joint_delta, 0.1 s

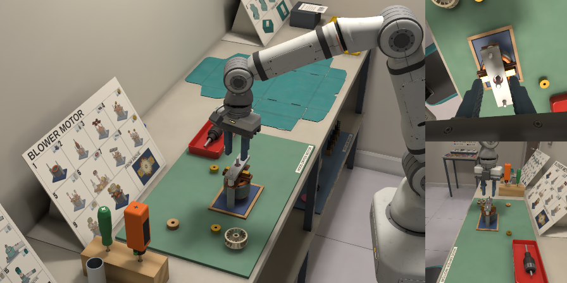R joints -6 15 99 0 66 -59, 551 51 171, 0 0 -100, 91 -42 0, 36. Torso joints 344. Camera 421 1345 1067, 12 -82 -55, -99 -14 0

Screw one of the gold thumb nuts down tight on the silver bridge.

R463520476499505752500
